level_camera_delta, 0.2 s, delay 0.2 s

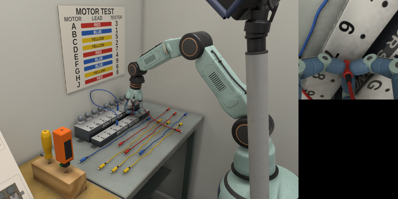R -74 541 1151, -11 99 6, -85 -12 52, 7, tips 0 -13 133, 10 5 131, -9 5 132. Base. Camera 587, 1 37 93, 100 -3 0

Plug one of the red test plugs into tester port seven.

R499502501500500500493t500517487i481490483m520488481 B500500500
